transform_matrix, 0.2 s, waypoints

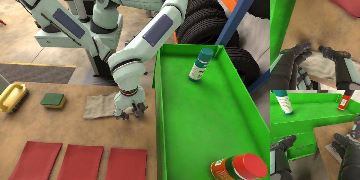R 429 414 829, 26 79 -56, 95 -31 1, 120, tips 0 -73 177, 15 70 178, -15 70 178. L 618 387 829, 0 0 -100, 53 -85 0, 22, tips 0 22 177, 15 -22 178, -15 -22 178. Camera 872 433 1345, -60 -6 -80, -8 100 -2
right matrix: 0.163 0.951 0.262 0.429 0.536 -0.309 0.786 0.414 0.828 0.013 -0.560 0.829; gripper: 0.120; thumb: 0.000 -0.073 0.177; index: 0.015 0.070 0.178; middle: -0.015 0.070 0.178
left matrix: 0.847 0.532 0.003 0.618 0.532 -0.847 0.003 0.387 0.004 -0.001 -1.000 0.829; gripper: 0.022; thumb: 0.000 0.022 0.177; index: 0.015 -0.022 0.178; middle: -0.015 -0.022 0.178

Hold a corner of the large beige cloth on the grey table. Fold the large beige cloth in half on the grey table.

right matrix: 0.171 0.951 0.259 0.429 0.535 -0.310 0.786 0.414 0.828 0.004 -0.561 0.828; gripper: 0.121; thumb: 0.000 -0.072 0.176; middle: -0.015 0.072 0.177
left matrix: 0.848 0.531 0.002 0.613 0.531 -0.848 0.002 0.387 0.002 -0.001 -1.000 0.830; thumb: 0.000 0.023 0.177; index: 0.015 -0.021 0.178
